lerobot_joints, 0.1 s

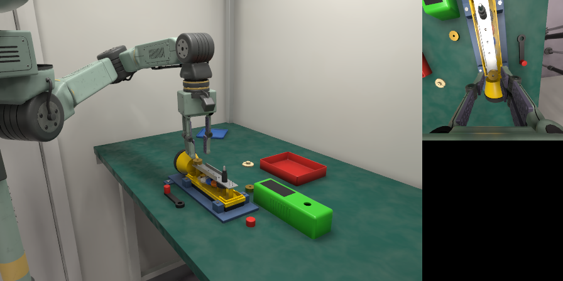R joints -27 102 74 124 71 96 17, 528 -228 108, 0 0 -100, -89 45 -1, 32. Torso joints 601. Base. Camera -29 -739 376, 73 61 -31, 64 -77 -2
{"j1.pos": -27.3, "j2.pos": 102.0, "j3.pos": 73.9, "j4.pos": 124.1, "j5.pos": 71.3, "j6.pos": 96.0, "j7.pos": 17.1, "grip.pos": 27, "t1.pos": 601.0, "forward.pos": 0.0, "left.pos": 0.0, "turn_left.pos": 0.0}

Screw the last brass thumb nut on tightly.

{"j1.pos": -24.3, "j2.pos": 103.6, "j3.pos": 73.3, "j4.pos": 120.1, "j5.pos": 70.0, "j6.pos": 96.9, "j7.pos": 17.1, "grip.pos": 30, "t1.pos": 600.9, "forward.pos": -0.2, "left.pos": 0.0, "turn_left.pos": 0.0}
